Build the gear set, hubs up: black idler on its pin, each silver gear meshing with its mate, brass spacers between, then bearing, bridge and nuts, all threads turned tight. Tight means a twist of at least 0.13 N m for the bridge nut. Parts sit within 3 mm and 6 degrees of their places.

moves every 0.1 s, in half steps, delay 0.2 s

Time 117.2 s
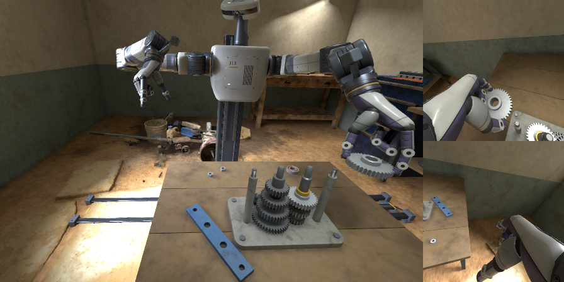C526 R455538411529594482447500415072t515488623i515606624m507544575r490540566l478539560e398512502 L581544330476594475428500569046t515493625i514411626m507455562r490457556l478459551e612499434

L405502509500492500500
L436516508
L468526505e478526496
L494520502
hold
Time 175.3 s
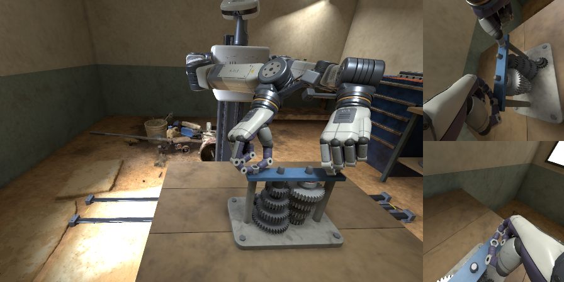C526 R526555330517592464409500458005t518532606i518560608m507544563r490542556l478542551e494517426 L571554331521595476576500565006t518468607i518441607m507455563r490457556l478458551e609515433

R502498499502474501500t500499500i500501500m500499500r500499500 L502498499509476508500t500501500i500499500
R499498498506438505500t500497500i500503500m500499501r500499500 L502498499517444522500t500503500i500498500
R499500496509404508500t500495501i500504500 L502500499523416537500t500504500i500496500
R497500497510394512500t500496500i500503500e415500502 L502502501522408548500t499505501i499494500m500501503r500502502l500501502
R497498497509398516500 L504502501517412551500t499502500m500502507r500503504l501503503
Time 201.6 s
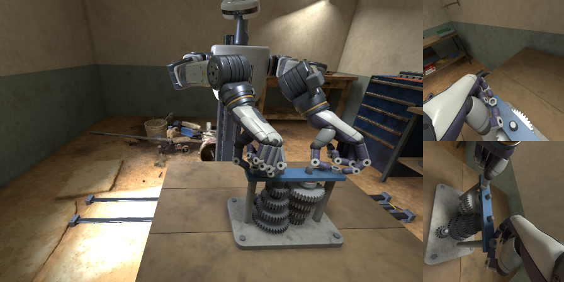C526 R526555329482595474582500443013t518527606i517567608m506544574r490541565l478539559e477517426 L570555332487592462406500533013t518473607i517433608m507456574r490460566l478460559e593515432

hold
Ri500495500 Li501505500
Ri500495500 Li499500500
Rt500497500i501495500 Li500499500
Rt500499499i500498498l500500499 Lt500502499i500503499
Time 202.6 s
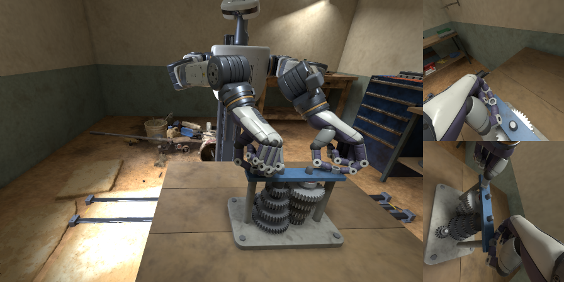C526 R525555329482595474582500443005t518532605i518560608m506544572r490541564l479539558e478517426 L570556332487592462406500533006t518468605i518439608m507456572r490460564l479460558e593515432

R498500501528592459500m500500497l501501498 L501498498510604491500m500500497l500500498
R496500501521590452500m500500497r500500497l500500498 L501500496509602487500m500500497r499500497l500500498
R496500501515586450500m500500497l500500498e463506502 L499500496507598481500m500500497l500499498e526494503
R497502503507582454500m500500497r500501497l500500498 L497498497507592475500m500500497r500499497l500499498
R499502502500586465500e471524506 L497498497505586465500m500500497l500499498
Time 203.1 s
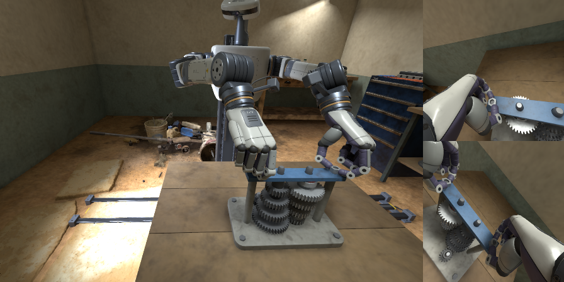C526 R525556330502600500531499405004t518533606i518561608m506544567r490541560l479540554e478516426 L570556332473595485451500587005t518468606i518440608m507456567r490460560l479460554e613516433

R499500502496592472500m500501498l500501498 L497498497500584456500m500499498l500499498
R499500502494598479500r499501499 L495498497491586448500t500495497m500499498r500499499
R501500502491604484500 L496498499483590449500
R502500501490606488500 L496498499476594453500
R502500501491600492500 L498498499474588462500i501505498r499499499
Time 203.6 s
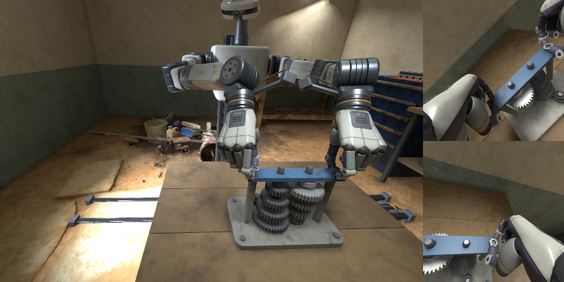C526 R526556330528594482447500415005t518532606i518560608m506545563r490542557l479541551e477519426 L571555332505600497534501594005t518468607i518441607m507455563r490458557l478459551e606514432

R501500502494566495500 L499498498483558476500t499495497
L499498498493524490500
R498500499500506500500 Lt496495497
Lr500499500
hold
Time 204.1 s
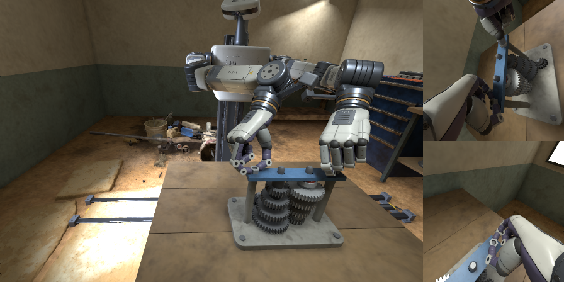C526 R526556330517591463410500457005t518532606i518560608m506545563r490542556l478541551e492518426 L571555331520595476576500565005t521468607i518441607m507455562r490458556l478458551e609516433

hold
R498498499502490501500t500502499i500497499 L499498498502490501500t498497498i501502499
R497498497504474501500t500501500i500499500 L499498498506476507500t501500500i500501500r500501500
R496498495507436504500t500498500i500502500e418504497 L500498500516444520500t500502500i499498500e483480499
R494500495510402507500t500495500i500504500 L502500499525414536500t500505501i499496500
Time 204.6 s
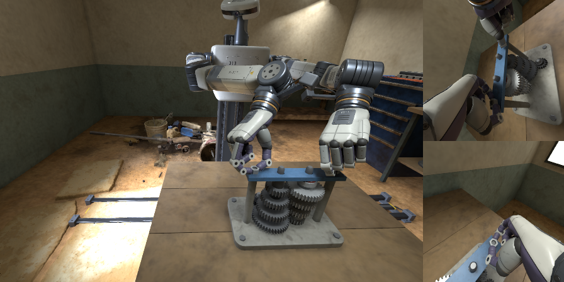C526 R526555330518592465411499454005t517532607i518560608m506545563r490542556l478541551e490518426 L571555331520596478573501568006t521468607i519441607m507455562r490457556l478458551e608516433

R495500497510390512500t500494501i499506499m500499503r500499502l500499501 L502500499524404547500t498506500i499493500m500501503r500501502l500501501
R497500497509396516500t499495500m500499506r500499504l501497503e447496503 L502502501517410551500t497504499m500501507r500500504l500501504
R503500497506404521500m500500506l500498505 L507502502510416547500t497500499m500502507r500501503l500501503
R503498497504410528500t500500499m500500506r500499506e504476499 L509504504501416539500m500500506r500501506l501501505
R503498497501414533500t500502499m500500505l501500503 L501502504497416532500m500500505
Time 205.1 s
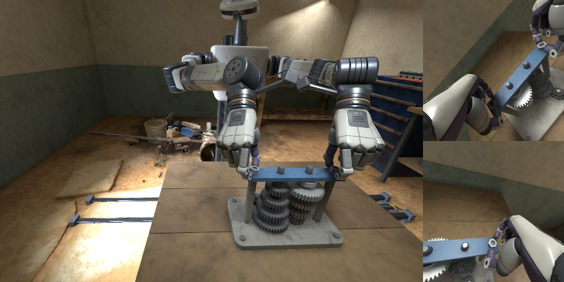C526 R526556330526596492471500404015t517525607i517567608m506544568r490541559l479539553e473518426 L570555332491600500511501599015t519475607i517434608m507456567r490458559l478460554e610514433

R501496498493416540500r500500504l501500502e532474495 L497502503493410525500r500501505l500500503
R502498499486414546500m500500502r500500502l501500502 L497502503491402519500r500500502l500500502
R502498499477412548500r500500502l500500502 L497500503489398514500r500500502
R502502499471408542500 L497500503488394510500m500500501r500500501
R502504499470412534500l500500501 L494502502490402507500
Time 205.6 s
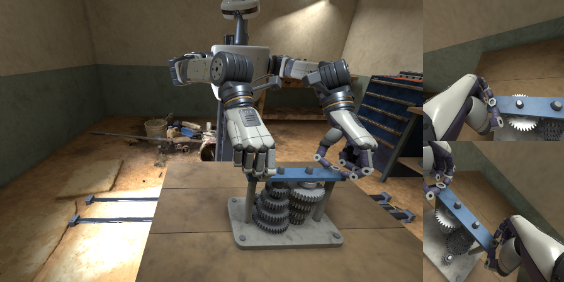C526 R525555330498600498539499408014t517527606i517567608m506544573r490540565l479539558e479514426 L570556332474595482443500582014t518473607i517433608m507457573r490460565l478460558e612514433

R498502499482446518500 L494502502493438504500l501501501
R498500501493480506500
hold
hold
hold
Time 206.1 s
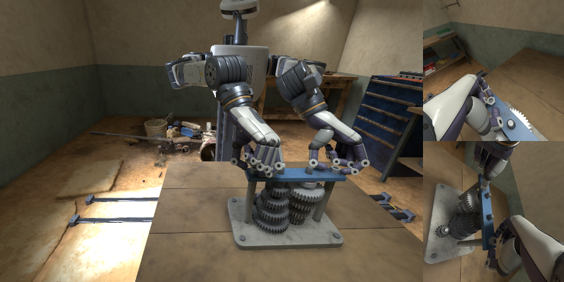C526 R525555329482595474582500443013t517527606i517567608m506544574r490540566l478539559e477516426 L570556332487591462405500533013t518473607i517433608m507457574r490460566l479461560e593514432

L496500501
Rt501504500i501495500 Lt500495500i501505500
hold
Rt500504500i500495500 Li501505500
Ri500495500 Li500499500
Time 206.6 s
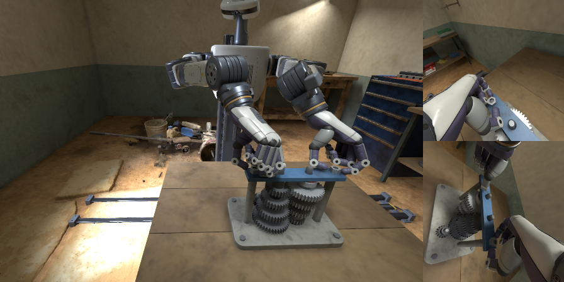C526 R525555329482595474582500443010t517529606i518565608m506544574r490540566l479539559e477516426 L570556332487592462406500533010t518471607i518435608m507457574r490460566l479461560e593514432

Rt500502500i501495500 Lt500502500i500501500
Rt500502500i500500499 Lt500501499i500503499m500500499r500500499l500499499
Rt500499499i500498498 Lt500498498i501506497m500500497r500500497l500500498
Rt501502498i501495497m500500498r500500497l500501498 Lt500496498i501507497l501500497
Rt501504498i501493497m500500497l501500497 Lt500497499i501505498m500500497r500500497l501500497
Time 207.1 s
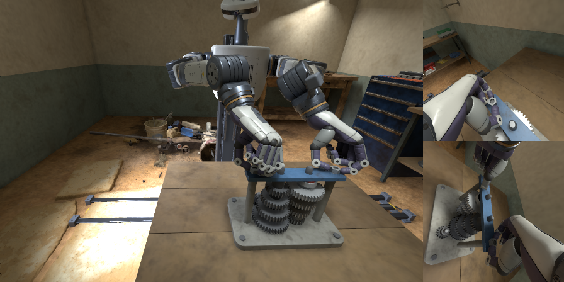C526 R525555329482595474582500443006t517532606i518562608m506544574r490540566l479539559e477516426 L570556332487592462405500533008t518470606i518438608m507457574r490460566l479461559e593514432

Rm500500497r500500497l501501497 Lt500496499i501506498m500500497r500500497
R498500501503512497500t500505499i501493498m500500497r500500497l501501498 L498498501502512499500m500500497r500500497l500500498
R498500499514546485500m500500497r500500497l501501498 L499498498507550496500m500500497r500500497l500500498
R496500499526578474500i501493497m500500497r500500497l500500498e520482498 L499500498510586493500t501496498i501507497m500500497r500500497l500499498
R496502499530592460500m500500497r500500497l500500498 L501500498510604491500t501495499i501508497m500500497r500499497l500499498
